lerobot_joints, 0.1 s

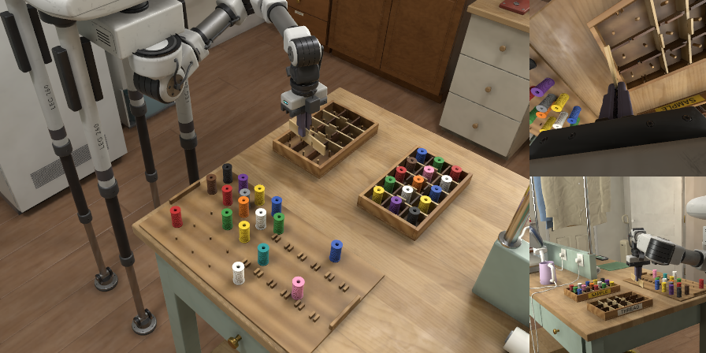R joints -98 107 77 126 71 86 -17, 572 194 1024, 8 -1 -100, 22 97 1, 3. Torso joints 641. Base. Camera 1236 -663 1874, -50 53 -69, 73 69 1
{"j1.pos": -98.2, "j2.pos": 106.9, "j3.pos": 77.3, "j4.pos": 125.6, "j5.pos": 70.7, "j6.pos": 86.1, "j7.pos": -16.5, "grip.pos": 3, "t1.pos": 641.5, "forward.pos": 0.0, "left.pos": 0.0, "turn_left.pos": 0.0}

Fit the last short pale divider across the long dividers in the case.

{"j1.pos": -103.1, "j2.pos": 106.1, "j3.pos": 78.6, "j4.pos": 125.5, "j5.pos": 72.1, "j6.pos": 85.2, "j7.pos": -19.6, "grip.pos": 0, "t1.pos": 641.4, "forward.pos": -0.1, "left.pos": 0.0, "turn_left.pos": 0.0}
